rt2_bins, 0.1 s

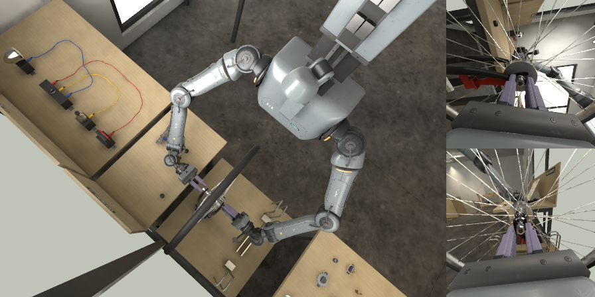R 474 -75 99, -1 100 0, 100 1 9, 23. L 473 80 100, 1 -100 0, -32 0 95, 23. Base. Camera 649 12 1458, -28 -10 -95, -66 75 11

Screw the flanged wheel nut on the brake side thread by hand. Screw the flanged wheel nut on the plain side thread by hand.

0 127 128 128 129 89 128 193 128 128 128 128 167 128 193 128 128 128
